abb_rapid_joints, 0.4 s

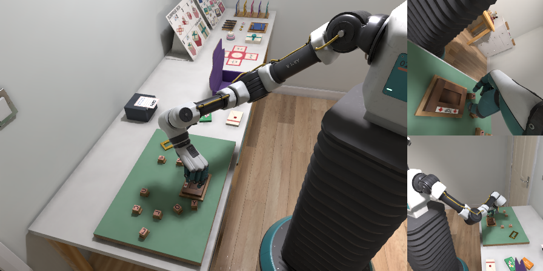R joints 13 43 84 83 -92 -109, 421 -389 93, 31 7 -95, -21 98 1, 16, tips 15 25 124, 15 68 126, 7 44 74, -10 40 66, -21 39 60. Torso joints 438. Base. Camera 778 72 847, -49 -54 -68, -72 70 -4
MoveAbsJ [12.6,43.4,84.0,83.4,-91.6,-108.9], vmax, fine, tool0;
g_MoveTo 16.0;
Set_thumb [14.9,25.0,124.4];
Set_index [15.1,68.1,125.8];
Set_middle [6.6,43.8,74.3];
Set_ring [-9.9,40.1,65.9];
Set_little [-20.9,39.3,60.0];
Set_torso [438.5];
Set_base [0.0,0.0,0.0];

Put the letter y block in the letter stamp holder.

MoveAbsJ [1.9,44.0,98.7,74.0,-68.8,-77.6], vmax, fine, tool0;
g_MoveTo 16.3;
Set_thumb [14.9,24.7,124.5];
Set_index [15.0,68.4,125.8];
Set_middle [6.6,43.7,74.4];
Set_little [-20.6,39.3,60.1];
